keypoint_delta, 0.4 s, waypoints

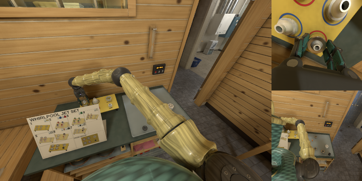R -509 660 617, -1 100 -1, -83 -1 -56, 56. Base. Head -22 40. Camera 752, 0 64 77, 100 0 0

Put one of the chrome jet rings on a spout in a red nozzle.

R499504499507500469492501535 B500500500 E501500
